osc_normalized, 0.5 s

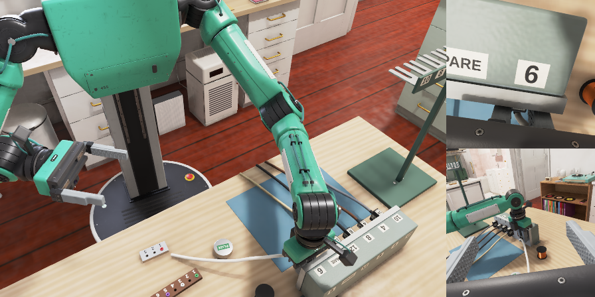R 528 -133 325, 55 83 -7, 83 -55 4, 110. L 740 220 44, 8 1 -100, 13 -99 0, 17. Camera 1031 -126 840, -65 30 -70, 42 91 0

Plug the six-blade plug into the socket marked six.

[0.000, -0.001, 0.000, 0.000, 0.000, 0.000, -1.00, -0.002, -0.002, 0.000, 0.001, -0.003, 0.001, 0.34]
